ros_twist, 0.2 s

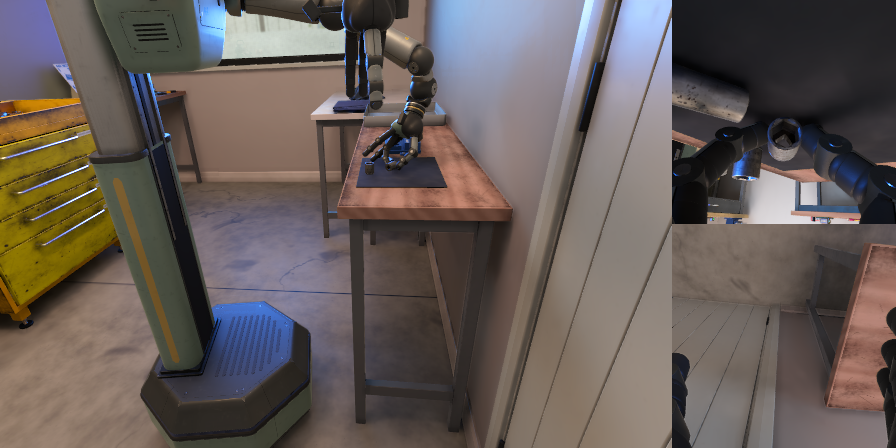R 435 -314 1063, 0 0 -100, 0 100 0, 126, tips 0 -75 145, 23 74 147, 0 74 147, -23 74 147. L 563 82 821, -42 -39 -82, 68 -73 -1, 17, tips 0 19 144, 23 -95 135, 0 -16 146, -23 -94 136. Base. Camera 354 -914 1128, 3 90 -44, 100 -5 -5

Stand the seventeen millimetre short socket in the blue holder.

right_twist: {linear: {x: 0.000, y: 0.000, z: 0.000}, angular: {x: 0.00, y: 0.00, z: 0.00}}
right_gripper: {position: 0.126}
right_thumb: {thumb_x: 0.000, thumb_y: 0.000, thumb_z: 0.000}
right_index: {index_x: 0.000, index_y: 0.000, index_z: 0.000}
right_middle: {middle_x: 0.000, middle_y: 0.000, middle_z: 0.000}
right_ring: {ring_x: 0.000, ring_y: 0.000, ring_z: 0.000}
left_twist: {linear: {x: 0.000, y: 0.000, z: 0.000}, angular: {x: 0.00, y: 0.00, z: 0.00}}
left_gripper: {position: 0.003}
left_thumb: {thumb_x: 0.000, thumb_y: 0.000, thumb_z: 0.000}
left_index: {index_x: 0.000, index_y: 0.012, index_z: 0.006}
left_middle: {middle_x: 0.000, middle_y: -0.001, middle_z: 0.001}
left_ring: {ring_x: 0.000, ring_y: 0.017, ring_z: 0.003}
cmd_vel: {linear: {x: 0.000, y: 0.000}, angular: {z: 0.00}}
